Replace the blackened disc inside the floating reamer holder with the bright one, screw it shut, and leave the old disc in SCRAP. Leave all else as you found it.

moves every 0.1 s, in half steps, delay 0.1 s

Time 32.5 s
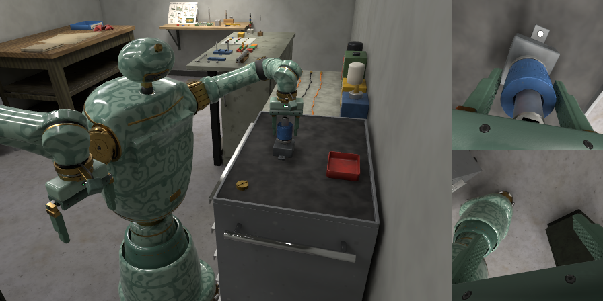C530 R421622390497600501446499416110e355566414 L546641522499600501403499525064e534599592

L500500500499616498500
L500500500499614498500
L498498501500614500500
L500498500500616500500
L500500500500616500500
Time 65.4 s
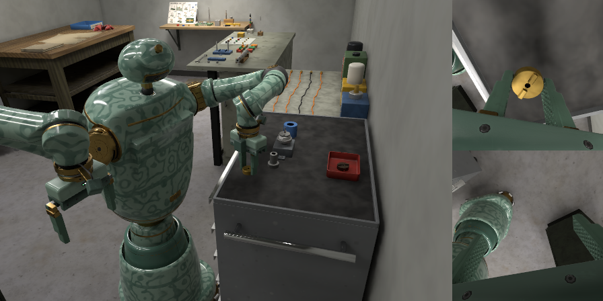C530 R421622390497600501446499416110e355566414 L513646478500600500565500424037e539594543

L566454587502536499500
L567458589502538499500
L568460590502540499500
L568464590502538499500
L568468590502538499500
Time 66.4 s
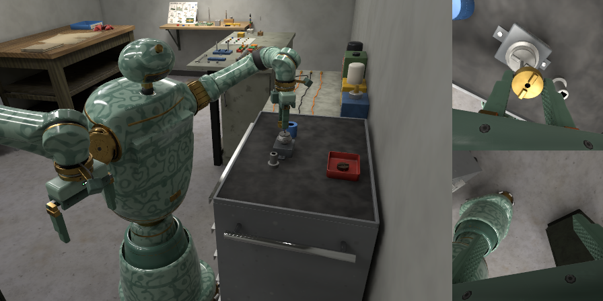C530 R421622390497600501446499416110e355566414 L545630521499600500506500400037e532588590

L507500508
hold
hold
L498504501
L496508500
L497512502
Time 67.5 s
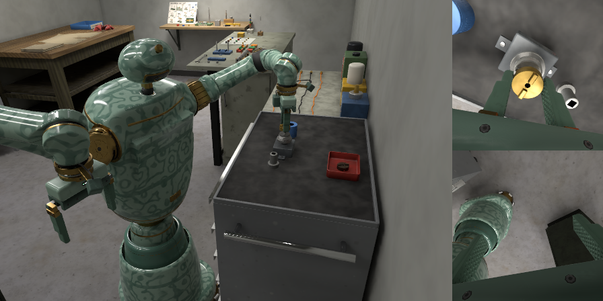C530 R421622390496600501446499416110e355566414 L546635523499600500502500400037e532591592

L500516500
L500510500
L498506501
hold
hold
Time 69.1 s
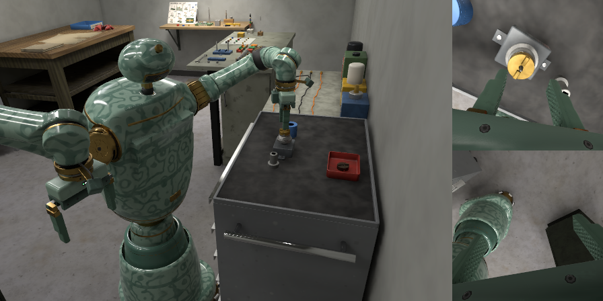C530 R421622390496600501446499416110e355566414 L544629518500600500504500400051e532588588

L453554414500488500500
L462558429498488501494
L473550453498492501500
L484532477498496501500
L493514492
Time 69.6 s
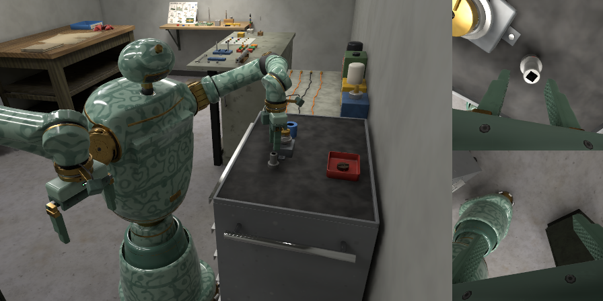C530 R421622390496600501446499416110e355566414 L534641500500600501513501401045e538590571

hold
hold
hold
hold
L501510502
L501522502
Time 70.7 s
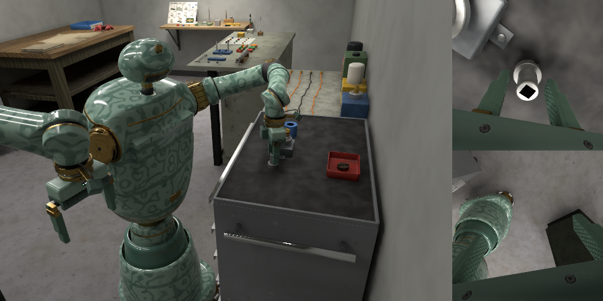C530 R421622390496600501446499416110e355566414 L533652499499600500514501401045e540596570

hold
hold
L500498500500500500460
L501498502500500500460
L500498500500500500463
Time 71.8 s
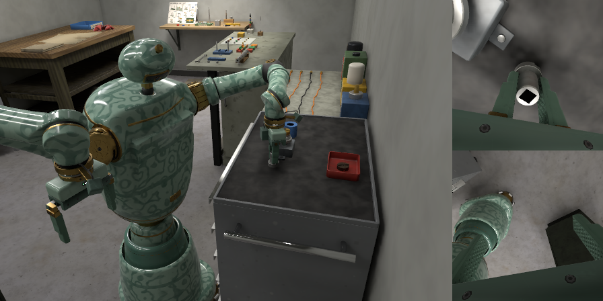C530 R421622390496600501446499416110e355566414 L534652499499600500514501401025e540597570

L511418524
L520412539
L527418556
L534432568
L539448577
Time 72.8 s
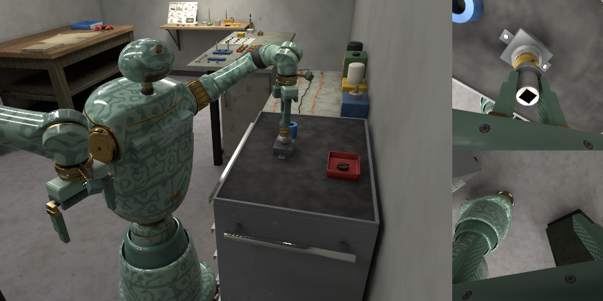C530 R421622390496600501446499416110e355566414 L546626522499600500514500401025e531587591

hold
hold
L499506498
L497512499
L498514501
L500510500
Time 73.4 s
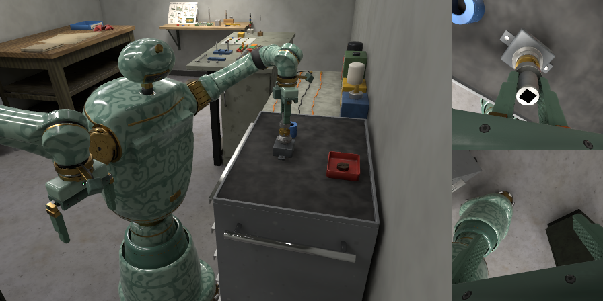C530 R421622390496600501446499416110e355566414 L546628522499600500514501401025e531588591

L500510500
L498512501
L498512501
L500508500
L500504500
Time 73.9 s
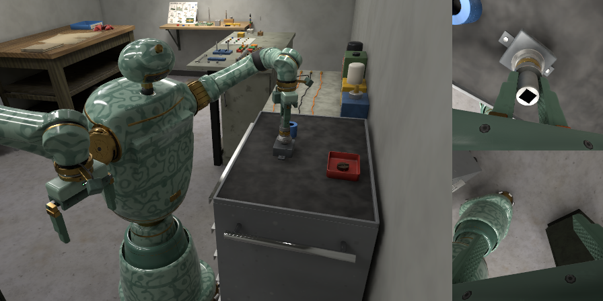C530 R421622390496600501446499416110e355566414 L546631523499600500514500401025e532590592

hold
hold
L498502501500498500513
hold
L500502500
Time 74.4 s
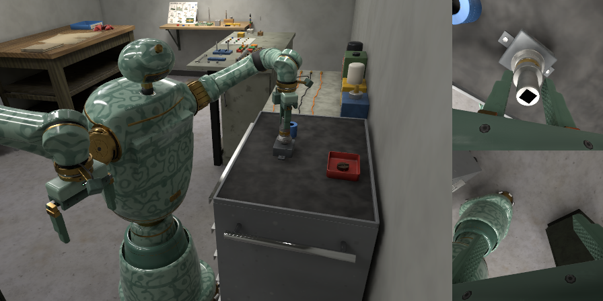C530 R421622390496600501446499416110e355566414 L546632523499600500515500401038e532590592

hold
L500494500
L498482501
L498468501
L498454501
L501450506500492500535
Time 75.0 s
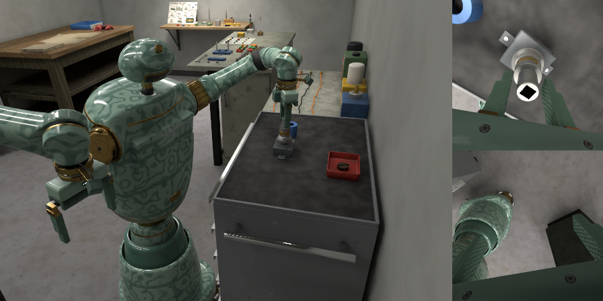C530 R421622390496600501446499416110e355566414 L546629522499600500515500401038e531589591

L505456518500476500500
L512476537500464500500
L518498561500460500500
L525518576502460499500
L528532581502460499500
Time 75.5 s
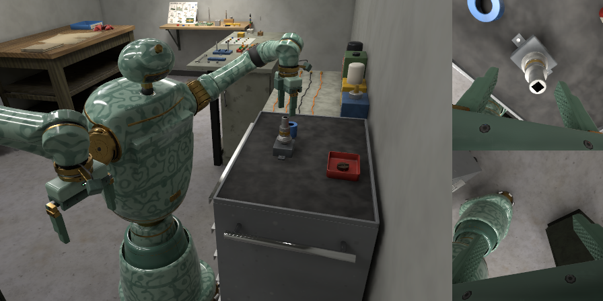C530 R421622390496600501446499416110e355566414 L548621530499600500536500407073e528587596

L527546579500460500500
L524554574500460500500
L521560566502460499500
L517564555502460499500
L512556537500462500500
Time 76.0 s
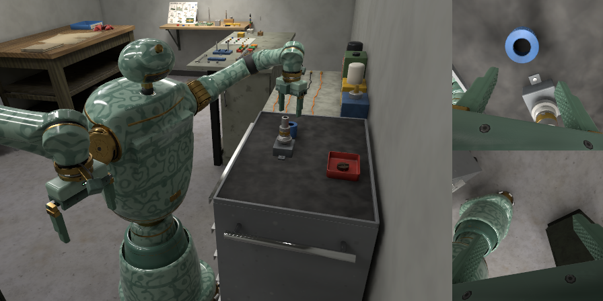C530 R421622390497600501446499416110e355566414 L555633549500600500567500426073e522599610

L506542519500462500500
L502524508502470499500
L499510503502484499500
hold
hold
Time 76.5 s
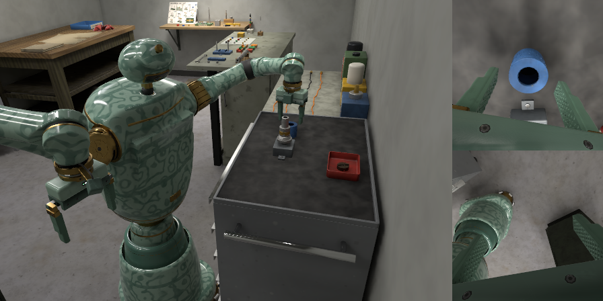C530 R421622390496600501446499416110e355566414 L556643555500600501585501447073e520605614

L502510499
L502524499
L500544500
L500554500
L500548500
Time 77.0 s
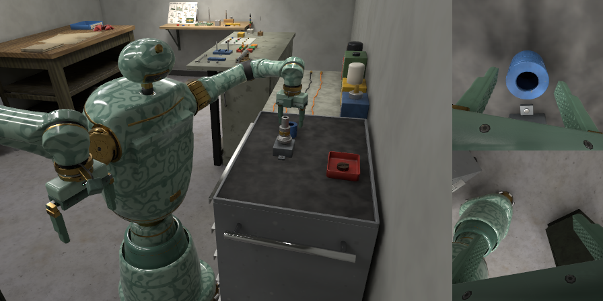C530 R421622390496600501446499416110e355566414 L557648554500600501585501447073e519607614

L500534500
L498518501
hold
hold
L500498500498500501460
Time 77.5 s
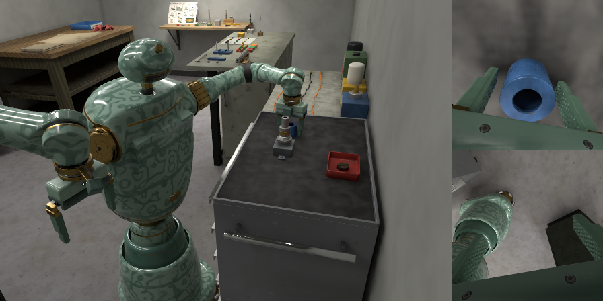C530 R421622390496600501446499416110e355566414 L557656554500600501585500447073e519609615

L500498500498500501460
L500498500500500500460
L500500500502500499490
L500498500500500500490
L500494500500500500490
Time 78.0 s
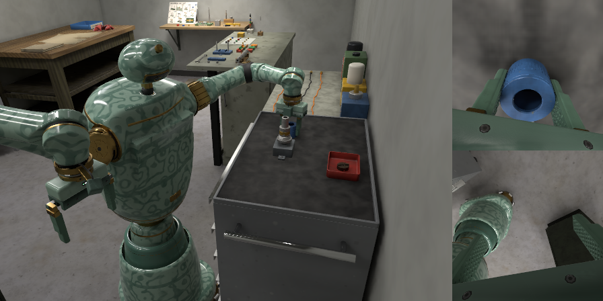C530 R421622390496600501446499416110e355566414 L557656554500600500585501447052e519609615

L500486500500498500500
L498472501500486500500
L497462499499474498500
L497448495499466498500
L496438489500464500500
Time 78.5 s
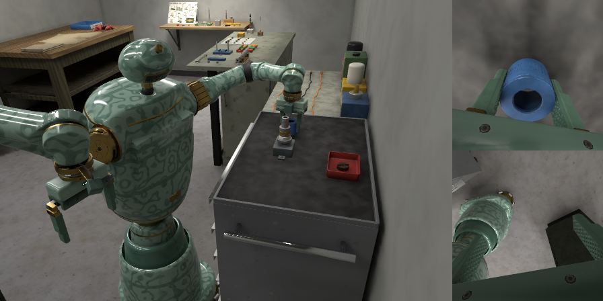C530 R421622390496600501446499416110e355566414 L557651554500600500590500456052e519608615

L495436482500464500500e511470482
L492436477500464500500e513464479
L490438474500462500500e516466475
L487442468500462500500e515464473
L485446465500460500500e517468470
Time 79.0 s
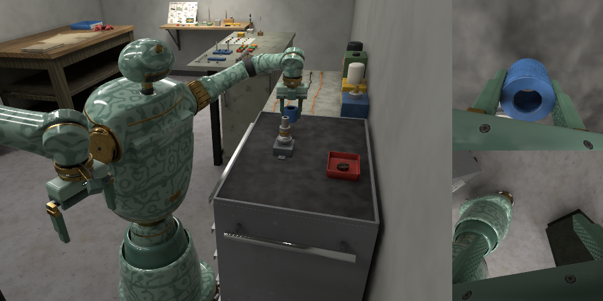C530 R421622390496600501446499416110e355566414 L555636550500600500599500488052e522601610

L484446461500460500500e516466468
L484452456500460500500
L482456453500462500500
L480462449500462500500
L479464447498460501500
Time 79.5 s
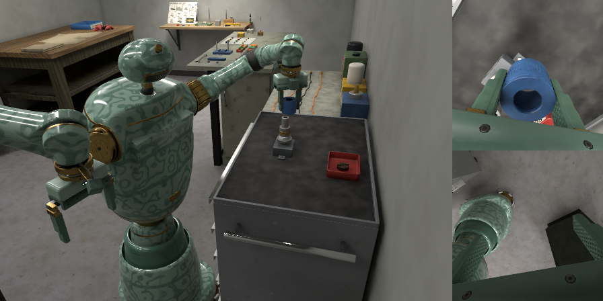C530 R421622390496600501446499416110e355566414 L551623539500600501597500523052e526592602

L478472446498462501500
L479480447500462500500
L483490454500464500500
L487500466500464500500
L492506482500466500500
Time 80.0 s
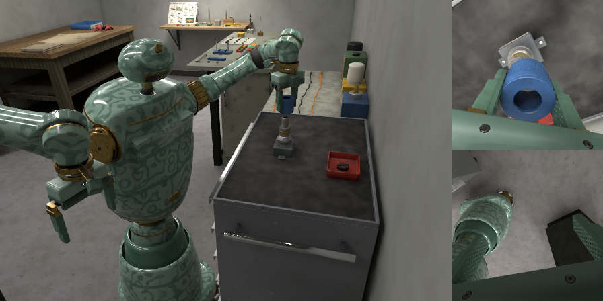C530 R421622390496600501446499416110e355566414 L547617525500600501583500555052e531587591

L495508491500468500500
L498504497497480499500
hold
L498498501500500500500
hold
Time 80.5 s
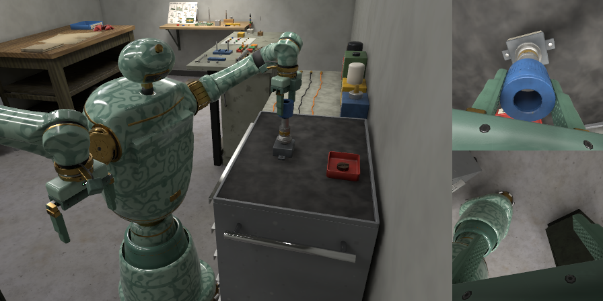C530 R421622390496600501446499416110e355566414 L546619522500600500569500572052e533589589

L498498501500498500500
L501506502500484500500
L504518502500470500500
L503534501500462500500
L501544502500460500500
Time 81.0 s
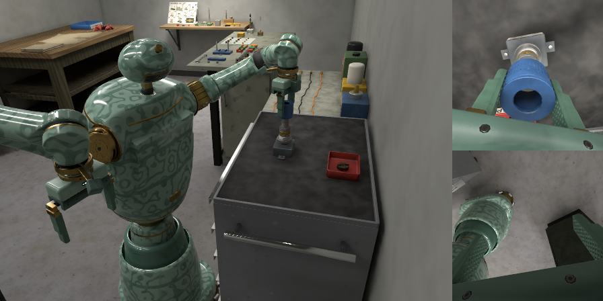C530 R421622390496600501446499416110e355566414 L546621523500600500561500579052e533590589

L498548501500460500500
L498546501500460500500
L498542501500460500500
L498538501500462500500
L498530501500464500500
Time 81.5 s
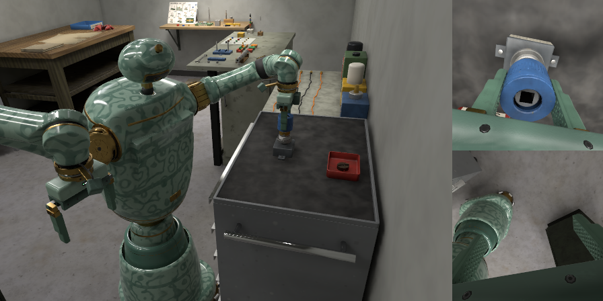C530 R421622390496600501446499416110e355566414 L546633523500600500529500596052e535598591

L498524501500468500500
L498518501500480500500
L500510500500500500500
L500504500500544500500
L501500502500584500500
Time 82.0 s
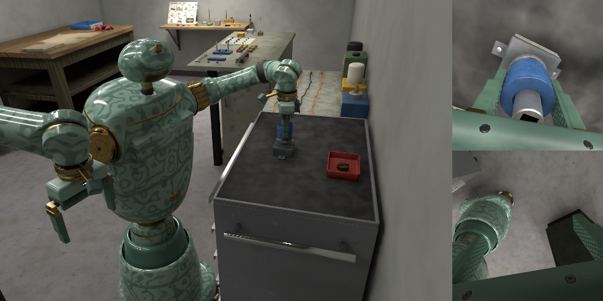C530 R421622390496600501446499416110e355566414 L546640522500600501509499600052e535602591

L501500502500606500500
L501500502500610500500
L501500502500612500500
L501500502500612500500
L501500502500612500500
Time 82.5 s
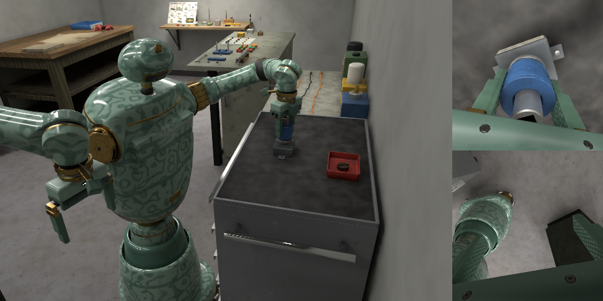C530 R421622390496600501446499416110e355566414 L546640522500600501582500557052e534600592

L501500502500610500500
L501500502500610500500
L501500502500612500500
L502500503500612500500
L502500503500612500500
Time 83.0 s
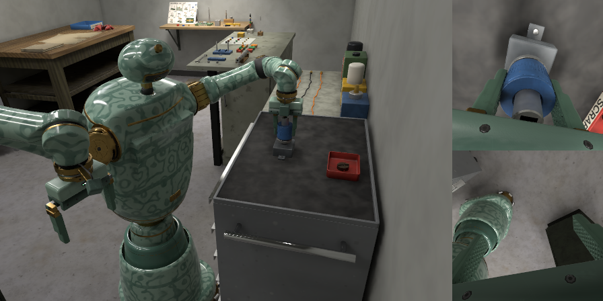C530 R421622390496600501446499416110e355566414 L546640522500600501593501463052e534597592

L502500503500612500500e493482504
L501500502500612500500
L501500502500610500500
L501500502500610500500
L501500502500610500500
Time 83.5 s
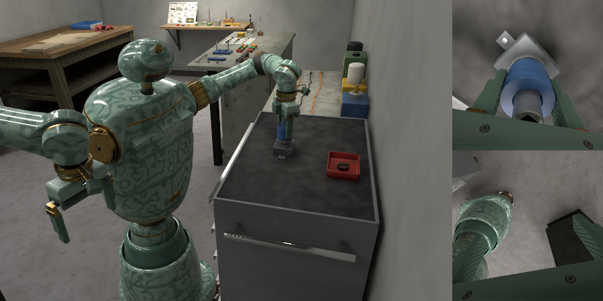C530 R421622390496600501446499416110e355566414 L546640522500600500519501402052e533594592

L501500502500604500500
L501500502500566500500
L501500502500526500500
L501500502500506500500
hold
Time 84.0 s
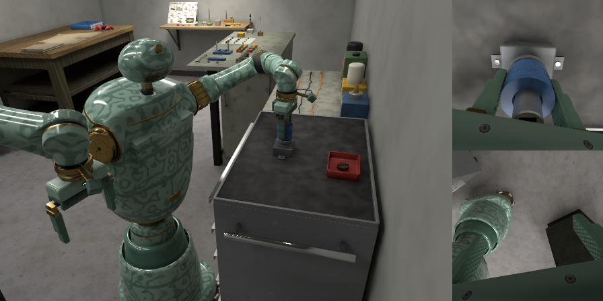C530 R421622390496600501446499416110e355566414 L546640523500600500452500412052e532593593

hold
L501500502500500500512
hold
hold
hold
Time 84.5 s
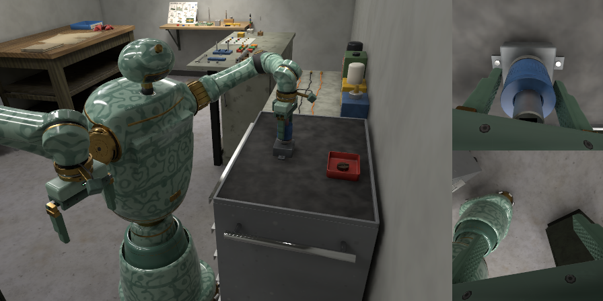C530 R421622390496600501446499416110e355566414 L546640523500600500452500413064e532593593

L498500501500492500500
L498500501500452500500
L500500500500412500500
L500498500500390500500
L498498501500384500500
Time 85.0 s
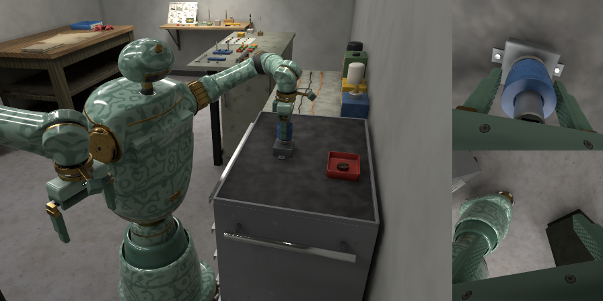C530 R421622390496600501446499416110e355566414 L546640523500600501482500402064e532594593

L498500501500384500500
L498500501500386500500
L500498500500384500500
L498498501500384500500
L498500501500384500500e501506502
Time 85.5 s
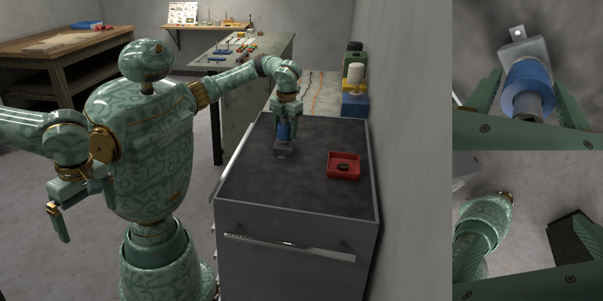C530 R421622390496600501446499416110e355566414 L546640523499600501576501435064e533597592

L498500501500384500500
L500498500499384498500
L500500500499386498500
L498500501500386500500
L498500501500384500500
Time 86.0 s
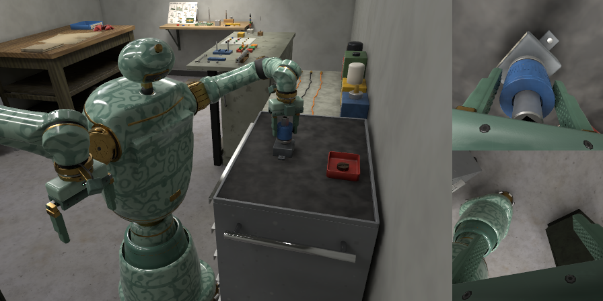C530 R421622390496600501446499416110e355566414 L546640523500600500595500532064e534599592

L500498500500384500500
L500500500500384500500
L500500500500386500500
L498500501500386500500
L498498501500384500500
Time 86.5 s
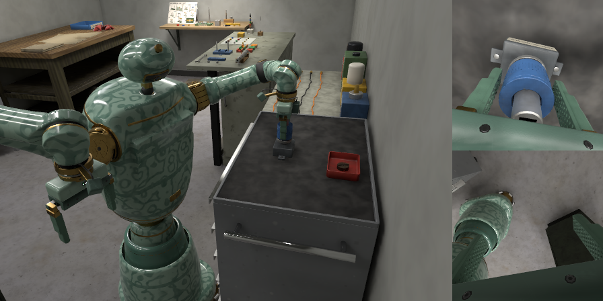C530 R421622390496600501446499416110e355566414 L546640523500600501520500598064e535602592

L498500501500384500500e502506499
L500500500500384500500
L500498500500384500500
L498498501498386501500
L498500501498386501500
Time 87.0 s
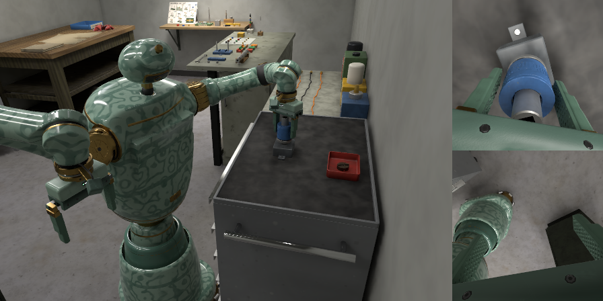C530 R421622390496600501446499416110e355566414 L546640523500600501425500566064e536605591

L500500500501384502500
L500500500501384502500
L498500501500384500500
L498500501500392500500
L498500501500432500500
